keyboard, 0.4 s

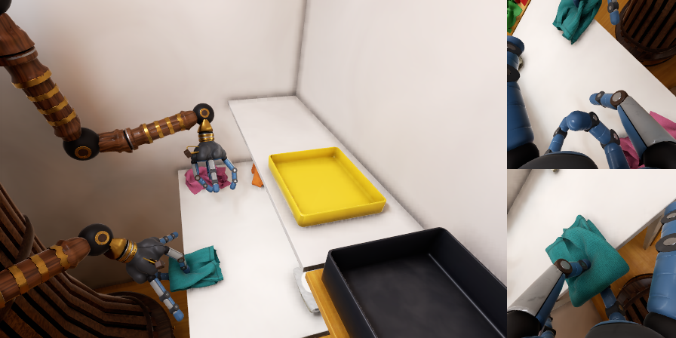R -208 798 527, 65 74 17, -72 67 -19, 7, tips 0 -15 181, 146 0 158, 0 12 179, -146 0 158. L -138 709 835, 14 85 -52, -97 0 -26, 64, tips 0 9 176, 139 0 161, 0 -75 179, 26 0 113. Camera 1615, 2 59 81, 100 -3 0

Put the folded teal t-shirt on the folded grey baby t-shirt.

R> r3 x7
